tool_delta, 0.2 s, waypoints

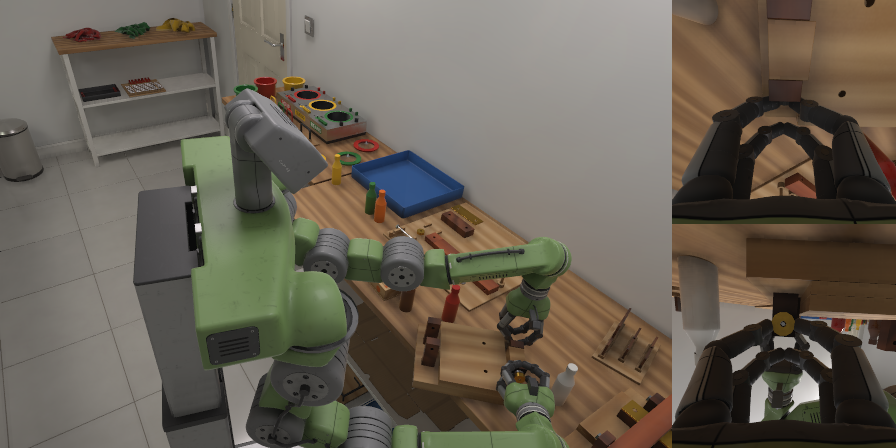R 447 877 658, 24 34 91, -97 8 22, 20, tips 18 -18 146, 18 17 146, -18 6 142, -18 -5 142. L 473 892 775, -1 100 0, -98 -1 19, 6, tips 19 11 144, 18 -11 145, -18 -4 146, -18 5 145. Base. Camera 961, 2 59 80, 100 -4 0

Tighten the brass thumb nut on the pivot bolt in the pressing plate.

R500500500500500500484t500529484i500460475m500472480r500528480 L500500500500500500494t500464475i499552446m500552442r500448444 B500500500
